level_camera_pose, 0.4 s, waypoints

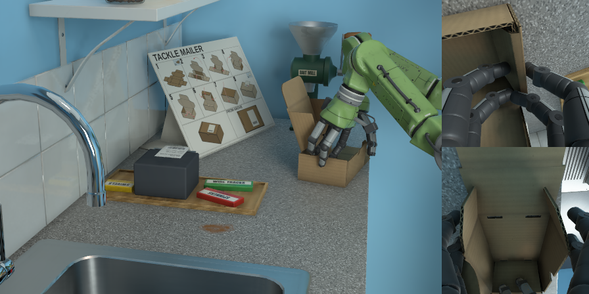R 325 490 1568, -13 96 -26, 90 0 -44, 123, tips 18 -70 147, 18 69 146, -18 72 146, -18 -73 147. L 238 471 1420, -36 93 7, -57 -16 -80, 12, tips 19 14 146, 18 -13 145, -18 -9 144, -18 1 138. Base. Camera 532, 0 30 95, 100 -1 0
R581623642487596474590500456123t500500500i500500500m500500500r500500500 L560618605464593507443484420012t500500500i500500500m500500500r500500500 B500500500

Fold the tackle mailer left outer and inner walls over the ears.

Rt500500501r500502500 L559623605473596500442484420000t499486494i500519491m500515493r500494499
